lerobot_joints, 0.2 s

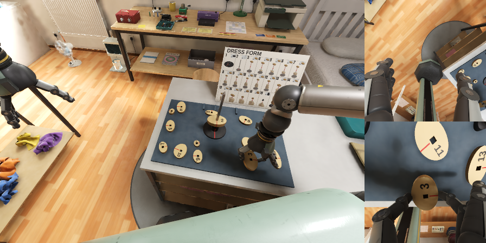R joints 97 73 -120 126 -72 -6 -112, 316 -350 68, -10 3 -99, -30 -95 0, 52, tips 0 -36 145, 23 96 135, 0 34 147, -23 93 137. L joints 139 46 -135 101 -79 31 -112, 495 343 332, 1 1 -100, 40 -92 0, 126, tips 0 76 145, 23 -74 147, 0 -74 147, -23 -74 147. Torso joints 737. Base. Camera 98 -15 680, 60 -11 -79, -19 -98 0
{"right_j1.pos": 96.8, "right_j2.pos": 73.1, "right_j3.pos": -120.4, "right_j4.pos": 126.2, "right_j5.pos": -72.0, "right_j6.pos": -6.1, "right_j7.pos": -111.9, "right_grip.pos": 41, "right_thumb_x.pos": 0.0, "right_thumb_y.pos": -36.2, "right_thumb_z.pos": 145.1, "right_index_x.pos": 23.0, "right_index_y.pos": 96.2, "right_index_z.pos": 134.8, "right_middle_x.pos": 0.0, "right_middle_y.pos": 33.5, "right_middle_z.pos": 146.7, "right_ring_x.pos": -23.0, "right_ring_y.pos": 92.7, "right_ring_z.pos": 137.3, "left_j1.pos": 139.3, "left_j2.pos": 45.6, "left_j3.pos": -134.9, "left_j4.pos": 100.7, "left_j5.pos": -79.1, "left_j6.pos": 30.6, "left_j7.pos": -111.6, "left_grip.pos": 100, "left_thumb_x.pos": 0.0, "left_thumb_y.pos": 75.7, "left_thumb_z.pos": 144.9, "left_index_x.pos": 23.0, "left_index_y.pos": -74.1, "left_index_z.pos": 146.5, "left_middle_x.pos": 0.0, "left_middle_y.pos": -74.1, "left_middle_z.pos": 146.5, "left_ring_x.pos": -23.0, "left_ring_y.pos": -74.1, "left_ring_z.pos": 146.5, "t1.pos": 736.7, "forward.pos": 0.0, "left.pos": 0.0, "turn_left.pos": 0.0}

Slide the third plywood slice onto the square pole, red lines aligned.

{"right_j1.pos": 104.8, "right_j2.pos": 71.6, "right_j3.pos": -119.3, "right_j4.pos": 127.1, "right_j5.pos": -76.5, "right_j6.pos": 0.5, "right_j7.pos": -95.8, "right_grip.pos": 30, "right_thumb_x.pos": 0.0, "right_thumb_y.pos": -28.7, "right_thumb_z.pos": 144.1, "right_index_x.pos": 23.0, "right_index_y.pos": 90.2, "right_index_z.pos": 139.3, "right_middle_x.pos": 0.0, "right_middle_y.pos": 23.3, "right_middle_z.pos": 145.0, "right_ring_x.pos": -23.0, "right_ring_y.pos": 88.5, "right_ring_z.pos": 140.1, "left_j1.pos": 139.0, "left_j2.pos": 45.7, "left_j3.pos": -134.5, "left_j4.pos": 100.6, "left_j5.pos": -79.2, "left_j6.pos": 30.4, "left_j7.pos": -111.7, "left_grip.pos": 100, "left_thumb_x.pos": 0.0, "left_thumb_y.pos": 75.8, "left_thumb_z.pos": 144.9, "left_index_x.pos": 23.0, "left_index_y.pos": -74.1, "left_index_z.pos": 146.5, "left_middle_x.pos": 0.0, "left_middle_y.pos": -74.1, "left_middle_z.pos": 146.5, "left_ring_x.pos": -23.0, "left_ring_y.pos": -74.1, "left_ring_z.pos": 146.5, "t1.pos": 737.6, "forward.pos": -0.1, "left.pos": 0.0, "turn_left.pos": 0.0}
